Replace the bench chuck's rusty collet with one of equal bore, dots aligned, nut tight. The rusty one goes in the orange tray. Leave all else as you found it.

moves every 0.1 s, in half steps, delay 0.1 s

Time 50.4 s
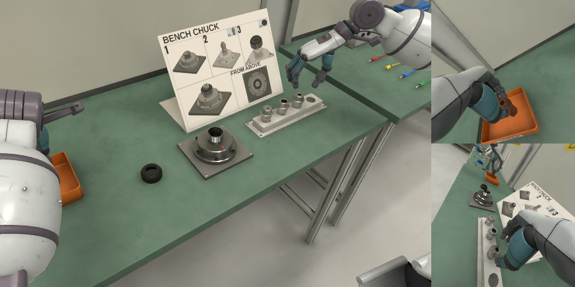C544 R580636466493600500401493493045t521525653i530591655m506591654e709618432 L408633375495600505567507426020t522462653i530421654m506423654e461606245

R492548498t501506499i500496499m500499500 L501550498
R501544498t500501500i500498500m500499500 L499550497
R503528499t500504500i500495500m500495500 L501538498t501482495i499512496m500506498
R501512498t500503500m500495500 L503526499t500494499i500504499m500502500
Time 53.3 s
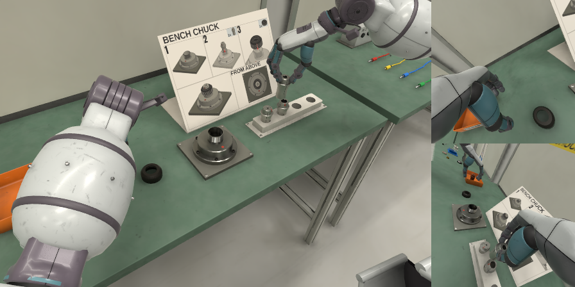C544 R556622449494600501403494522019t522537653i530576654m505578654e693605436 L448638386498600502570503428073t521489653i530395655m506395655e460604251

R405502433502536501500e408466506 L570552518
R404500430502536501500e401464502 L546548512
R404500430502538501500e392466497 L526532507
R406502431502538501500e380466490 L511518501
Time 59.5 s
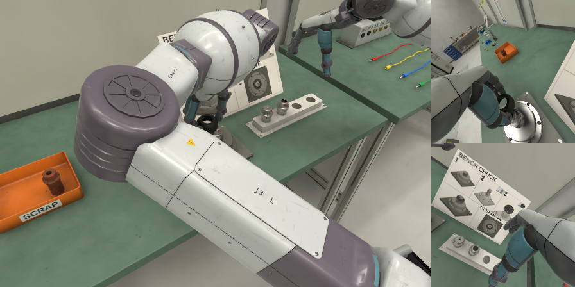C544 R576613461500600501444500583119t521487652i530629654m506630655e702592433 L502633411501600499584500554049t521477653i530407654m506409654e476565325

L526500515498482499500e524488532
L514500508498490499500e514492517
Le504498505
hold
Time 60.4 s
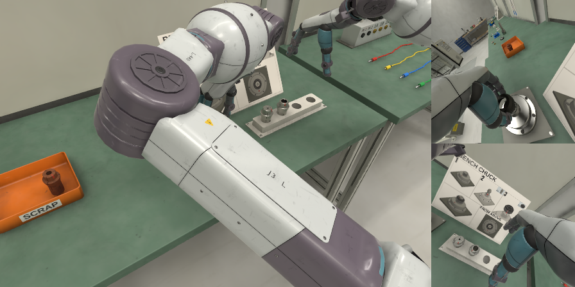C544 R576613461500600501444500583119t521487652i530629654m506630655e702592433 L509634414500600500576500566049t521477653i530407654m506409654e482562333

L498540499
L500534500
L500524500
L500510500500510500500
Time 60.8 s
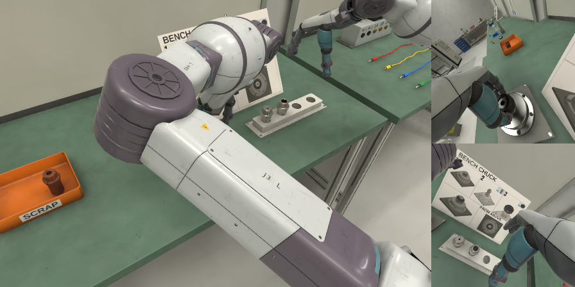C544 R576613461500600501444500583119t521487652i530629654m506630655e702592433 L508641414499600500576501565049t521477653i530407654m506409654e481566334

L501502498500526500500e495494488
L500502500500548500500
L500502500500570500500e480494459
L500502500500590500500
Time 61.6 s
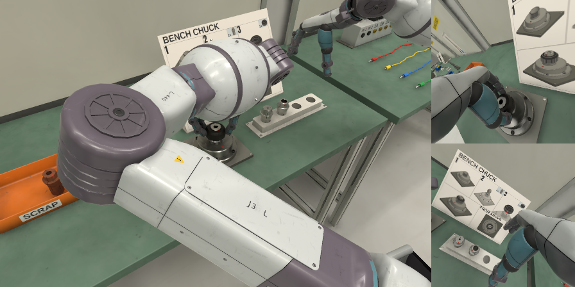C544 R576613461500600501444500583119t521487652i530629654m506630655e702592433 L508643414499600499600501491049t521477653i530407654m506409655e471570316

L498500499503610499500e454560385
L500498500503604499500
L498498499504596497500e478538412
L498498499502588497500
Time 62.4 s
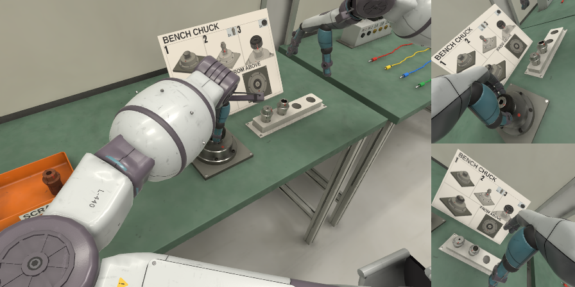C544 R576613461500600501444500583119t521487652i530629654m506630655e702592433 L509643414498600499498499400049t522477653i530407654m506409655e459589284

L499498502499572497500
L499500502499574497500
L499500502499578497500
L499500502499568497500
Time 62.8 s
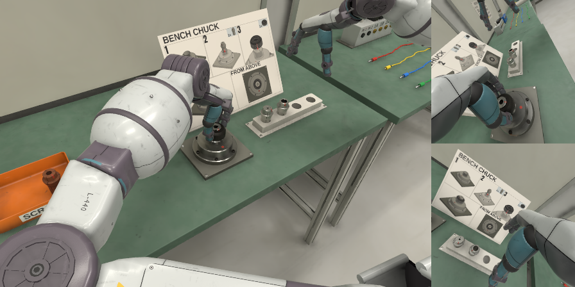C544 R576613461500600501444500583119t521487652i530629654m506630655e702592433 L509643414499600499446499416049t522477653i530407654m506409654e458594287

L501500503498550499500
L502500501498528499500
hold
L500500500500502500500
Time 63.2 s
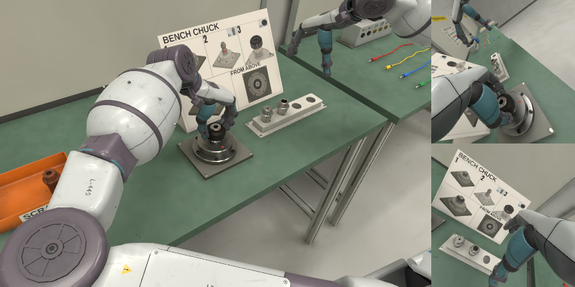C544 R576613461500600501444500583119t521487652i530629654m506630655e702592433 L509643414499600500419499441049t522477653i530407654m506410654e459597293

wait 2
Lt500486498i500509499m500504499
Lt500499500i500500501m500501500
Lt500501500i500499500m500499500
L501502503500498500500
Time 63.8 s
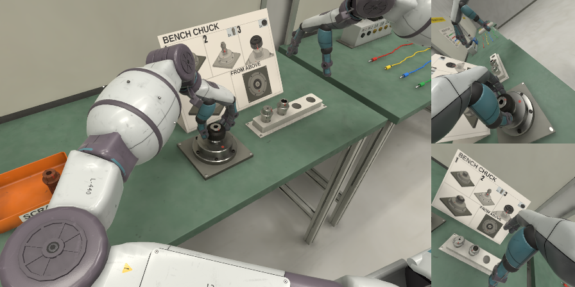C544 R576613461500600501444500583119t521487652i530629654m506630655e702592433 L509643414499600500418499442050t522478653i530407655m505409655e459597294

L499502502500494500500t500500499i500499500m500499500
L500500500500490500500t500501500i500499500m500498500
L500500500500474500500t500504500i500495500m500495500e498490478
L500500500500454500500t499507500i500492499m500491500
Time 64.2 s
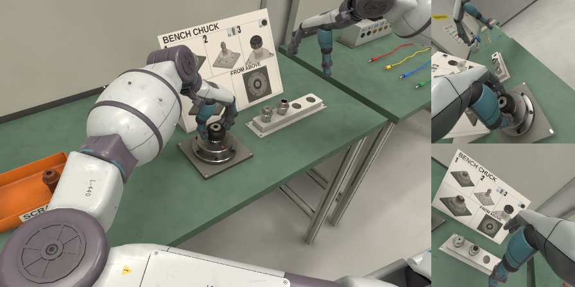C544 R576613461500600501444500583119t521487652i530629654m506630655e702592433 L509643414499600499421499439054t522480653i530405655m505408655e459597293

L499500497500438500500i500494500
L499500497502430501500t499502500i500498500e497488460
L501500498503426499500
L500500500503424499500e502482480
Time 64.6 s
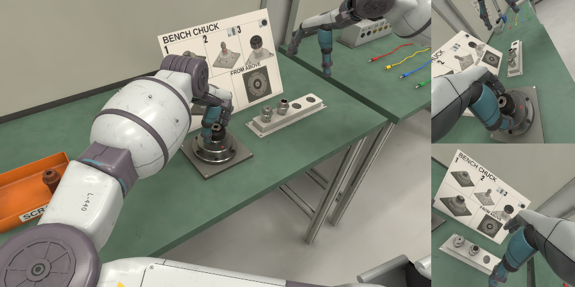C544 R576613461500600501444500583119t521487652i530629654m506630655e702592433 L509644414499600498452498412068t522487653i530398655m505399655e458594286

L500500500502424501500e502490497
L500500500501422503500e499508513
L500500500502420501500
L502500501502416501500
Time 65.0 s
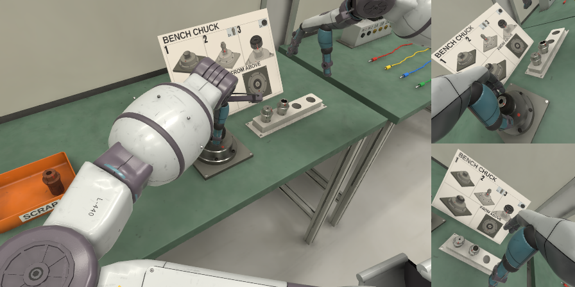C544 R576613461500600501444500583119t521487652i530629654m506630655e702593433 L509644414500600499513499401066t521486653i530399655m505399655e458593285

L502502501499410502500
L502502501499404502500e520468587
L502504501498400503500
L500502500498400503500e534468608
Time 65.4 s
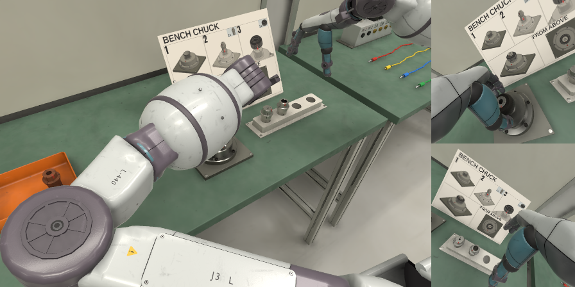C544 R576613461500600501444500583119t521487652i530629654m506630655e702592433 L509644414502600500572499431066t521486653i530399655m505399655e460590297

L502502501498400503500
L502502501496398503500e547452604
L502504501496398503500e562420599
L502500501495400504500t500497500i500502500m500502500e561422584
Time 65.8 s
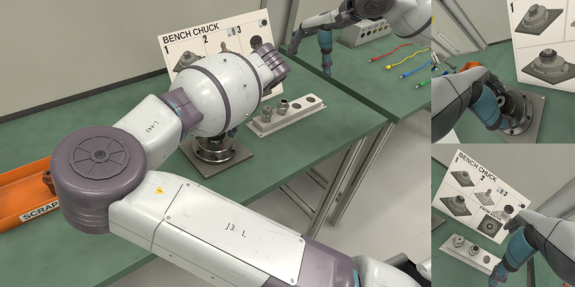C544 R576613461500600501444500583119t521487652i530629654m506630655e702592433 L508645414501600501600499497066t521486653i530399655m505399655e467583317

L500498500496406503500t500494500i500505500m500505500e557436571
L500500500496418503500t500494500m500505500e548450554
L497498501497442501500t500495500i500505500m500505500e537460537
L500500500497466501500t500496500i500505500m500505500
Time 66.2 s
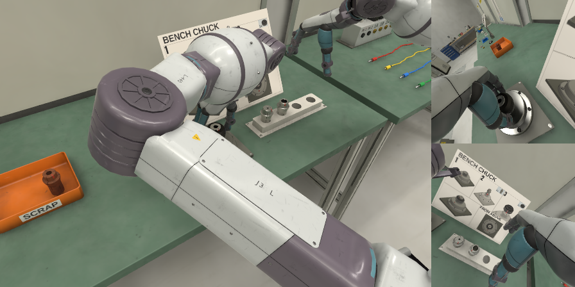C544 R576613461500600501444500583119t521487652i530629654m506630655e702592433 L508645414499600501582500557057t521480653i530403655m505403655e478570332

L500498500497484501500i500505500m500505500
Lt500502500i499500500m500505500
Lm500506500
Lt501495499i499503499m500501499
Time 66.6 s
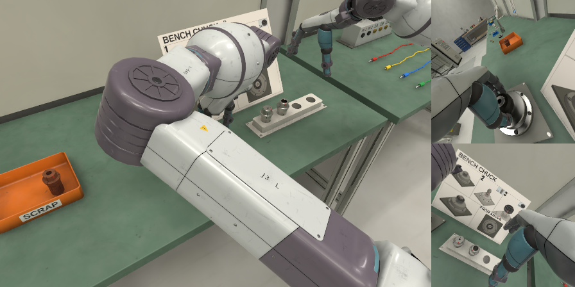C544 R576613461500600501444500583119t521487652i530629654m506630655e702592433 L508645414499600500576501565053t521480653i530406655m505408655e480567334

L500500500500504500500t501488499i500508499m500503499
L502500501500520500500t501482498i500512498m501505498
L502500501500538500500e491492479
L500500500500562500500i500512498m501507498
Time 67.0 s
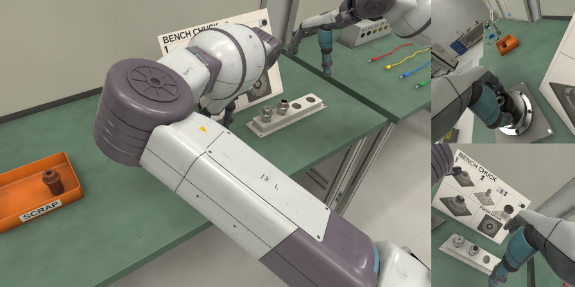C544 R576613461500600501444500583119t521487652i530629654m506630655e702592433 L508645414499600500582501558050t522478653i530407654m506408655e480567334

L500500500500582500500e475492447
L500500500501592498500m500507498
L501498498501598498500e450528417
L500498500503600499500e440558407
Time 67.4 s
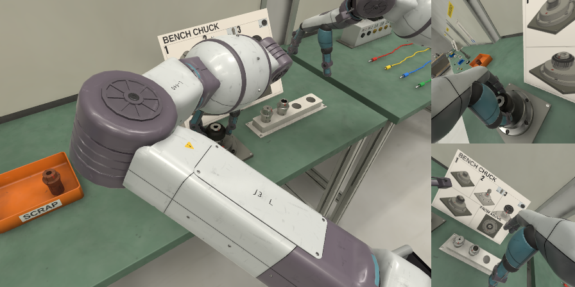C544 R576613461500600501444500583119t521487652i530629654m506630655e702592433 L508645414500600499600500502050t522478653i530407654m506408654e475566324

L500498500503600499500e437576399
L498498499503600499500e443590397
L498498499503598499500
L498498499504596497500
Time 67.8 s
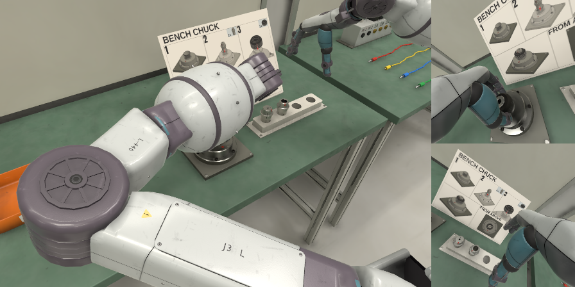C544 R576613461500600501444500583119t521487652i530629654m506630655e702592433 L509645414499600498581500441050t521478653i530407654m505409654e464580305

L498498499502594497500
L498496499502588497500e486528430
L497496501502582497500
L497496501502576497500
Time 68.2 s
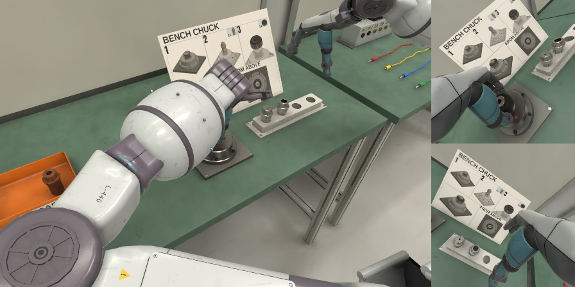C544 R576613461500600501444500583119t521487652i530629654m506630655e702592433 L509645414498600498518499402050t522478653i530408654m505409654e459589288

L497498501502574497500t500483497
L497498501502574497500
L497498501499574497500e500508512
L496498503499572497500
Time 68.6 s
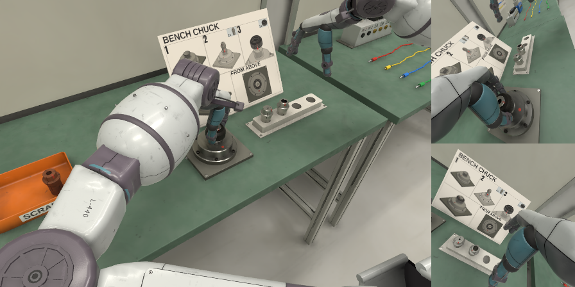C544 R576613461500600501444499583119t521487652i530629654m506630655e702592433 L509645414498600500463499407049t523478653i530407654m505409654e458594284

L498498503499570497500
L499498502499564497500
L499498502498552499500t498487498i499508499m500504499
L499498502497530498500t499496500i500503500m500501500
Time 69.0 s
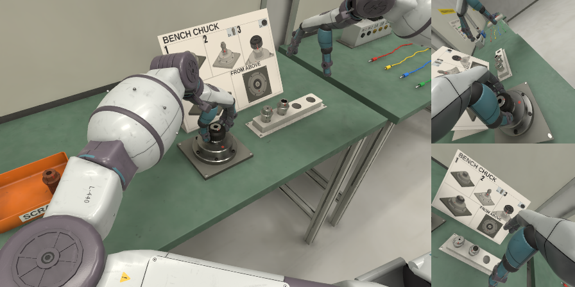C544 R576613461500600501444499583119t521487652i530629654m506630655e702593433 L509645414498600500424499435049t523478653i530407654m505409654e458596290

Lt500501500i500499500m500499500
L499498502498498499500
L499498502500490500500t500501500i500499500m500499500e500492496
L499498502500472500500m500499500e498488478
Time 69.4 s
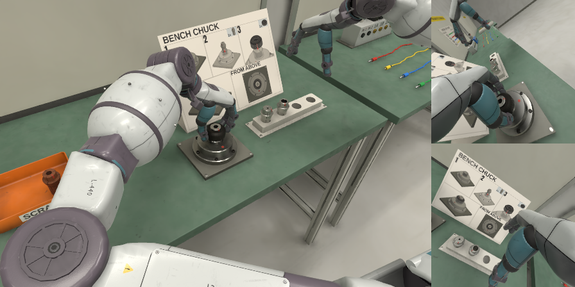C544 R576613461500600501444500583119t521487652i530629654m506630655e702593434 L509645414499600499419499441053t524480653i531406655m505408654e459597294

L500498500500452500500t500503500i500497500m500497500
L499500497500438500500t499506500i500494500m500492500
L501500498501430498500t499507500m500492500e497486460
L501500498503426499500t498503500
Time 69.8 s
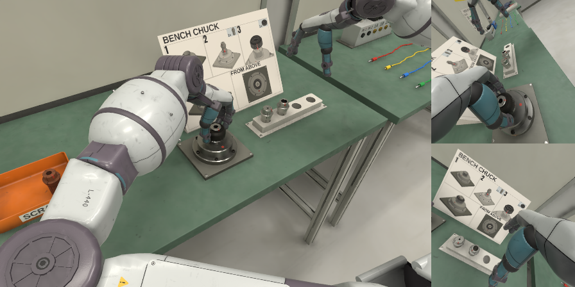C544 R576613461500600501444500583119t521487652i530629654m506630655e702592433 L509645415499600499440498420059t523483654i531403655m505405654e458595288

L501498498502426501500i499499500
L501500498500426500500t499498500
L500500500502424501500e500508512
L500502500502420501500
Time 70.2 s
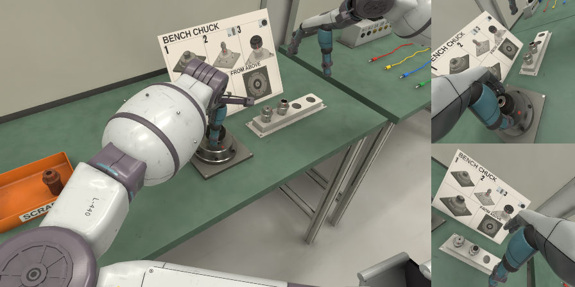C544 R576613461500600501444500583119t521487652i530629654m506630655e702592433 L509645414500600499490499401066t521486654i530399655m505399655e458592284

L500502500502416501500
L502500501499410502500
L502502501499404502500e518472586
L502502501499400502500
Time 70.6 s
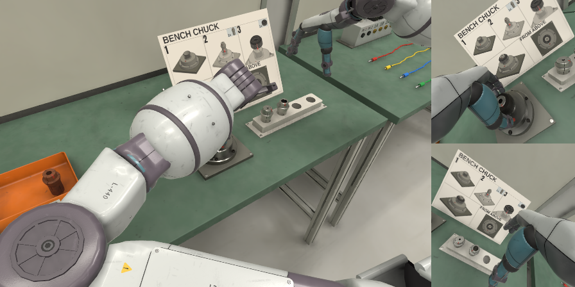C544 R576613461500600501444500583119t521487652i530629654m506630655e702592433 L509645414501600500556499417065t521485654i530399655m505399655e459592292

L502502501498398503500e532464607
L500502500496398503500
L502500501496398503500e547460609
L502502501496398503500e556434597
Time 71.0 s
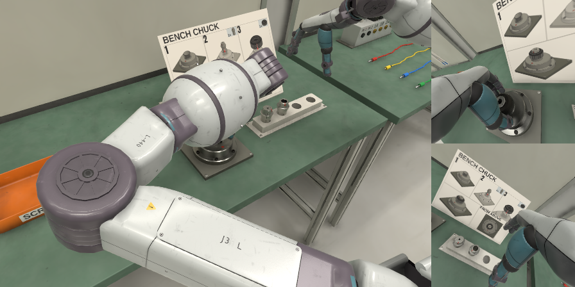C544 R576613461500600501444500583119t521487652i530629654m506630655e702592433 L508645414501600501597499477065t521485654i530399655m505399655e464586312

L502500501496400503500t500499500i500502500m500502500e562416585
L500498500496406503500t500495500i500505500m500505500e559424570
L501498498496416503500e552444559
L500500500496438503500i500505500m500505500e539460540
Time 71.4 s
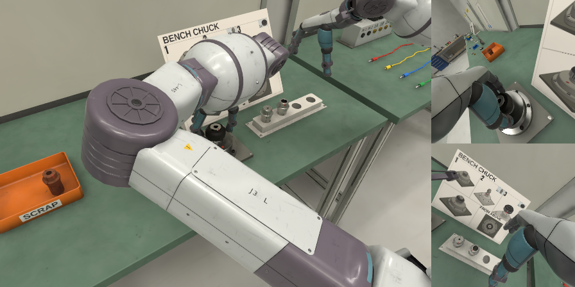C544 R577613461500600501444500583119t521487652i530629654m506630655e702592433 L508645414500600502593499538063t522484654i530401655m505401655e475572329

L500500500497462501500t500496500i500505500m500505500
L500500500498482499500t500496500i500501500m500505500
L500498500t500496500m500505500
Lt500498500i500503500m500501500
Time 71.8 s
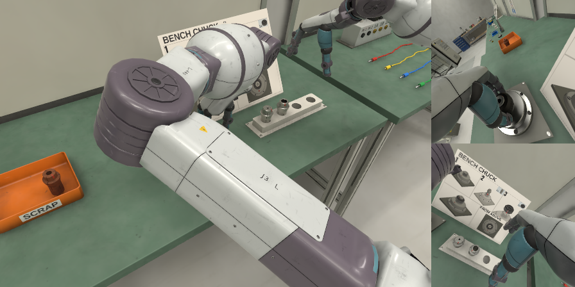C544 R576613461500600501444500583119t521487652i530629654m506630655e702592433 L508645414499600501576500565053t521479654i530405655m505407655e480568334

Lt501491499i500507499m501502499
L500500500499504502500t501485497i500511498m501504498
L500500500500518500500t501483497i500512498m500505498e499490493
L500498500500536500500t501482497i500513498m500507499
L500498500500560500500t501483497
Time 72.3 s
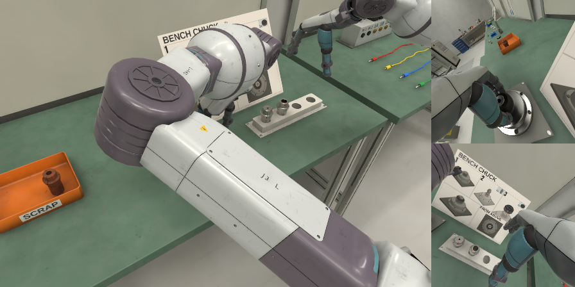C544 R576613461500600501444500583119t521487652i530629654m506630655e702592433 L508645414499600500579501561050t522478653i530406655m506408654e480567334

L500498500500580500500e475494450
L500498500500592500500
L503498499501596498500e453526421
L500498500503598499500e440554407
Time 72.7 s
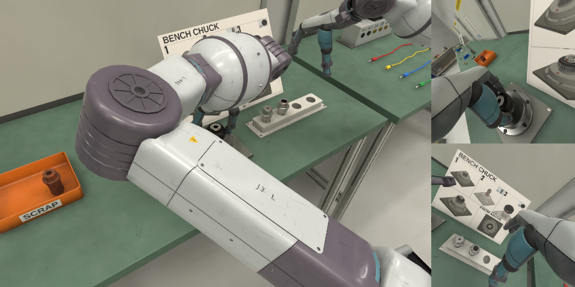C544 R576613461500600501444500583119t521487652i530629654m506630655e702592433 L508645414499600499599501512050t522478653i530407655m505409655e476566324

L498496499503600499500e437574399
L498496499503600499500e441590396
L498496499502600497500
L498496499502598497500
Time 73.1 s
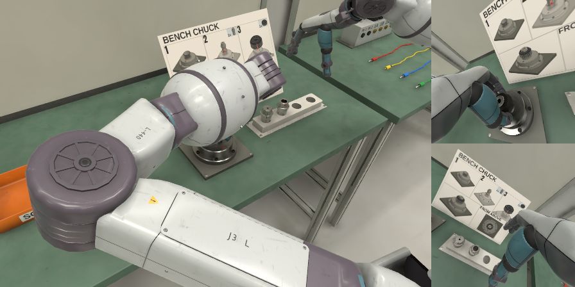C544 R576613461500600501444500583119t521487652i530629654m506630655e702592433 L509645414498600498582500443050t522478653i530407655m505409655e464580306

L498496499502594497500
L498496499502588497500e484534427
L497496501502582497500
L497496501502576497500
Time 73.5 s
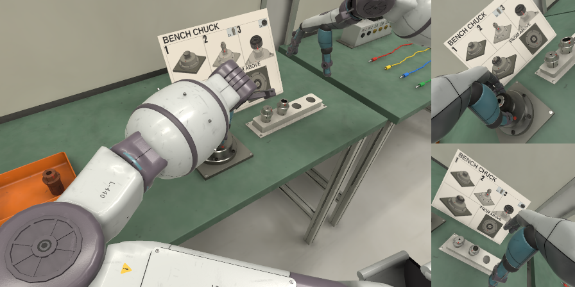C544 R576613461500600501444500583119t521487652i530629654m506630655e702592433 L509646414498600498526499404049t523478653i530407655m505409655e459589288

L497496501500574496500e496514482
L497496501500574496500
L499496502499572497500
L499496502499572497500
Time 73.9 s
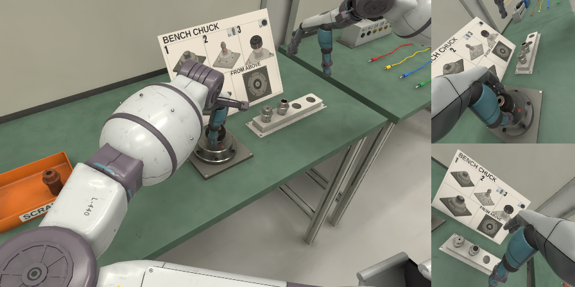C544 R576613461500600501444499583119t521487652i530629654m506630655e702592433 L509646414498600499471499404049t523478653i531407655m505409655e458593284

L499496502497572496500t498482497e503508536
L498496503497566496500
L499496502498554499500t498486498i499509499m501504499
L499496502498532499500t499495499i500503499m500502499
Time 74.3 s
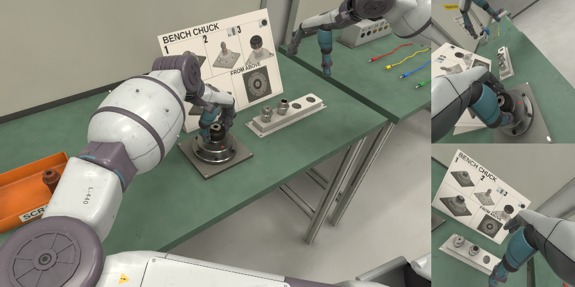C544 R576613461500600501444500583119t521487652i530629654m506630655e702592433 L509645414498600500431499427049t523478653i531407655m505409655e458596290

Lt501500500i500499500m500499500
L499496502498498499500t500501500
L501496503498490499500m500499500
L500498500498474499500t499501500i500499500m500499500
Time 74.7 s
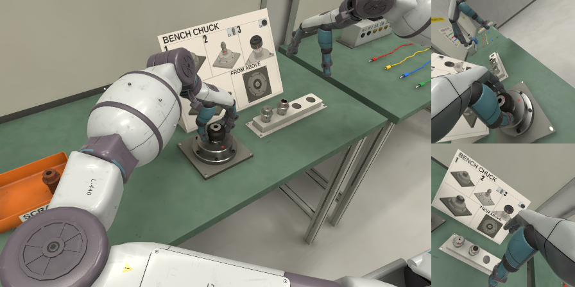C544 R576613461500600501444500583119t521487652i530629654m506630655e702592433 L509645414499600500419499442053t524480653i531405655m506408655e459597293

L500500500498454499500t500502500i500498500m500497500e497490469
L500498500500438500500t500505500i500494500m500492500
L501498498502430501500t499507500i499494500m500491500
L501500498503426499500t498504500e499484465
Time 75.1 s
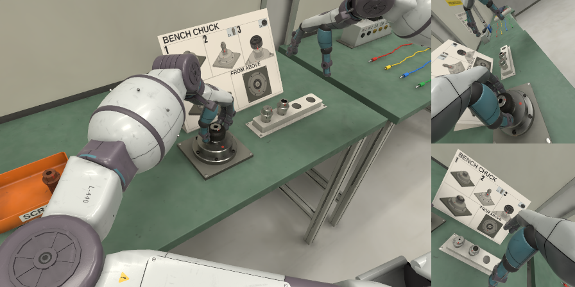C544 R576613461500600501444500583119t521487652i530629654m506630655e702592433 L509645415499600498440498420058t523482654i531403655m506405655e458595288

L501500498503426499500t499501500m500498500
L501500498500428500500t499499500e499498493
L501502498500426500500e498526512
L500502500502420501500
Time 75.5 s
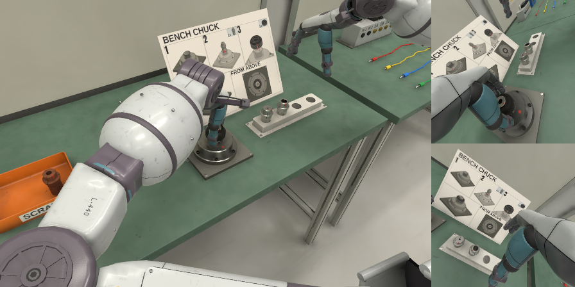C544 R576613461500600501444500583119t521487652i530629654m506630655e702592433 L509645414500600499489499401067t522486654i530399655m506399655e458593284

L499500502501416503500
L500502500499410502500t500499500
L503502499499404502500
L502502501499402502500
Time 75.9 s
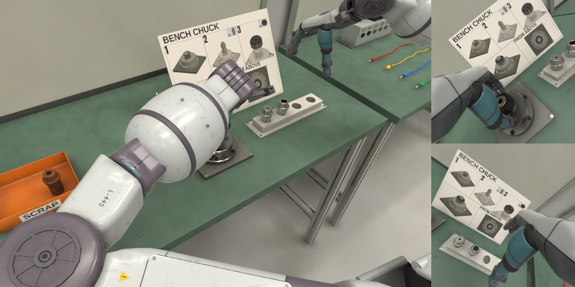C544 R576613461500600501444500583119t521487652i530629654m506630655e702592433 L509645414501600499547499412066t522486654i530399655m506399655e459594292

L502502501498400503500e528474605
L500502500496398503500e537468610
L502502501496398503500e547438604
L503502502496398503500e560408598
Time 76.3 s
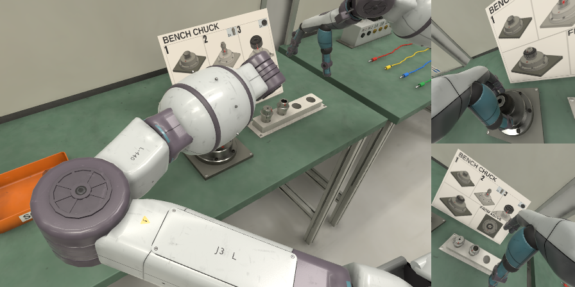C544 R576613461500600501444500583119t521487652i530629654m506630655e702592433 L508645414501600501590499457066t522485654i530399655m506399655e464590312

L502500501495398504500t500499500i500501500m500502500e564404586
L500498500496404503500t500495500i500505500m500506500e562422574
L500498500496414503500e552444559
L498498499497436501500i500505500m500506500e539460540
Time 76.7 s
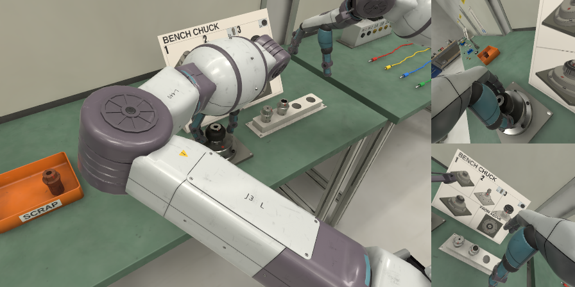C544 R577613461500600501444500583119t521487652i530629654m506630655e702592433 L508645414500600501596499529065t522485654i530399655m506400655e475572329

L498498499497460501500t499496500i500505500m500506500e526472524
L501500498497482501500t499496500i500506500m500506500
L501500498497494501500t500496500i500506500m500506500
Lt500496499i500503499m500502499
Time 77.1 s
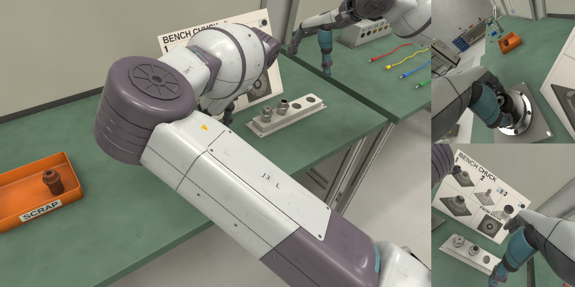C544 R576613461500600501444500583119t521487652i530629654m506630655e702592433 L508645414499600501576500565053t521480654i530406655m506408655e480567334

L502500501t501489498i500506498m500503498
L502500501500502500500t501483497i500510498m500505498
L502498501500516500500
L500498500500534500500t501484497i499512498m501508498
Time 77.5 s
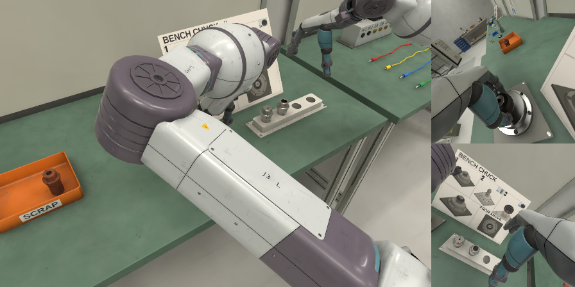C544 R576613461500600501444500583119t521487652i530629654m506630655e702592433 L508645414499600500576501565051t522478653i530406654m505408655e481567335

L500498500500558500500
L500498500500578500500e475492450
L502498501501590498500
L503496499501596498500
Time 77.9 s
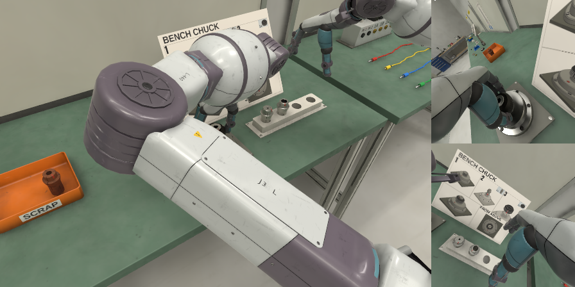C544 R576613461500600501444500583119t521487652i530629654m506630655e702592433 L508645414499600499595501531050t522478653i530407654m506409655e478566328

L501496498503600499500e441558410
L500496500503600499500e434584401
L498496499503600499500e439592395
L498496499501600498500
